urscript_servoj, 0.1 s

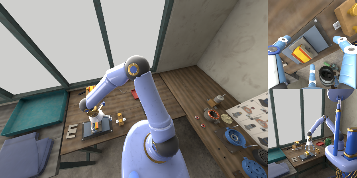R joints -18 43 55 116 -48 48 -113, 261 361 83, -1 1 -100, -84 -55 0, 127, tips 0 -72 146, 61 35 146, -62 36 147. Torso joints 538. Base. Camera 15 143 756, 61 -7 -79, -11 -99 0
servoj([-0.3072, 0.7434, 0.9581, 2.0168, -0.8336, 0.8314, -1.9701])
rq_move(27)
set_thumb([0.000, -0.072, 0.146])
set_index([0.061, 0.035, 0.146])
set_middle([-0.062, 0.036, 0.147])
set_torso([0.538])
set_base([0.000, 0.000, 0.0000])

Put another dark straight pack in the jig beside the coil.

servoj([-0.1989, 0.6527, 0.9644, 2.0456, -0.7318, 0.8284, -1.8700])
set_thumb([0.000, -0.072, 0.147])
set_index([0.062, 0.035, 0.146])
